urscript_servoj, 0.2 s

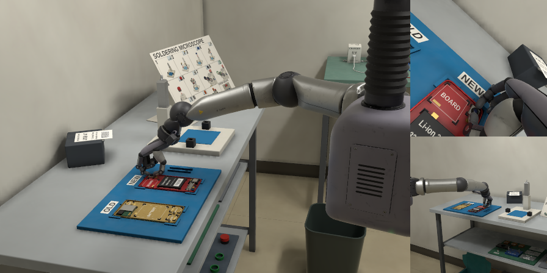R joints 89 35 73 61 101 40 -166, 659 -142 13, -10 17 -98, 97 23 -6, 5, tips 15 26 90, 15 50 91, 5 38 54, -8 35 49. Torso joints 721. Camera -53 769 586, 47 -80 -37, -87 -49 -4
servoj([1.5619, 0.6107, 1.2726, 1.0613, 1.7648, 0.6919, -2.9001])
rq_move(240)
set_thumb([0.015, 0.026, 0.090])
set_index([0.015, 0.050, 0.091])
set_middle([0.005, 0.038, 0.054])
set_ring([-0.008, 0.035, 0.049])
set_torso([0.721])

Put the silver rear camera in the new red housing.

servoj([1.5526, 0.6129, 1.2851, 1.0544, 1.7822, 0.6895, -2.9174])
rq_move(255)
set_thumb([0.015, 0.030, 0.089])
set_index([0.016, 0.046, 0.090])
set_middle([0.005, 0.037, 0.055])
